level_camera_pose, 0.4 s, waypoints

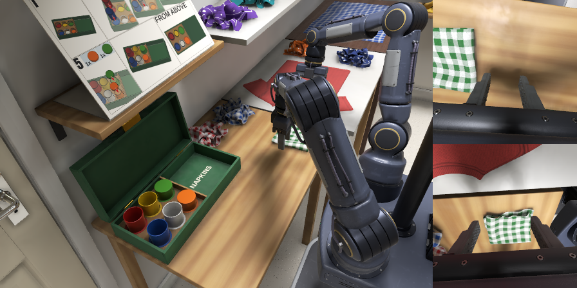R 300 694 1100, -17 94 -30, 87 0 -49, 80. L 176 719 865, 1 100 1, -49 2 -87, 44. Base. Camera 802, -5 64 77, 100 8 0
R575674525483594470587500451080 L544680466501600501451502413044 B500500500

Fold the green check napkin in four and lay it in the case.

L552688481503600506452506413044
